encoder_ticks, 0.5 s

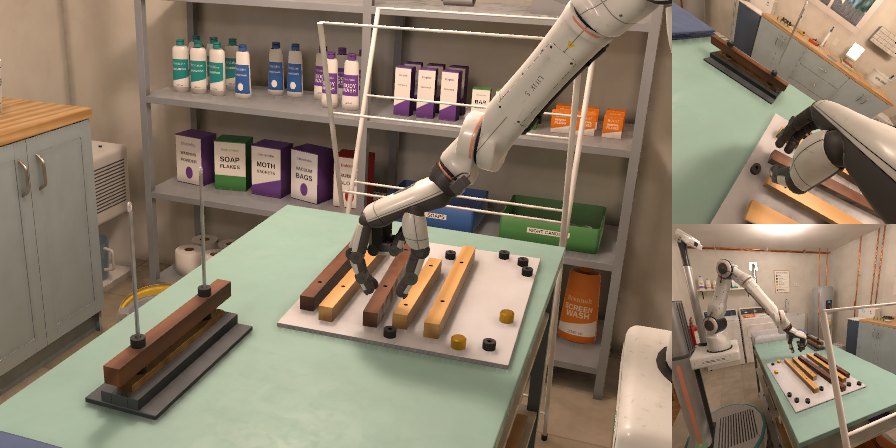R joints 33 19 121 62 31 -102, 572 -183 91, 1 12 -99, 100 4 2, 33, tips 22 39 176, 33 93 178, 9 93 177, -14 57 93, -30 56 84. Torso joints 575. Base. Camera 221 1047 664, 32 -88 -34, -94 -35 2
2418,2267,3424,2753,2406,891,33,22,39,176,33,93,178,9,93,177,-14,57,93,-30,56,84,575,0,0,2048

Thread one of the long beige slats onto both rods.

2565,2310,3380,2686,2456,783,34,22,38,176,33,94,178,9,93,177,-14,57,94,-29,56,84,575,0,0,2048
